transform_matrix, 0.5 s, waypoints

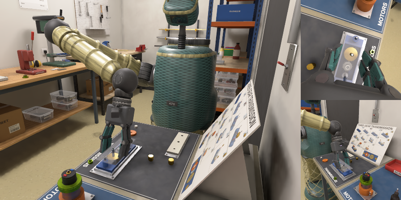R 700 -56 52, 37 -1 -93, -3 -100 0, 58. Camera 1208 270 429, -88 -35 -32, -37 93 1
matrix: 0.929 -0.027 0.369 0.700 -0.026 -1.000 -0.009 -0.056 0.369 -0.001 -0.929 0.052; gripper: 0.058

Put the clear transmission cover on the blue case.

matrix: 0.929 -0.028 0.369 0.700 -0.026 -1.000 -0.008 -0.055 0.369 -0.002 -0.929 0.050; gripper: 0.052
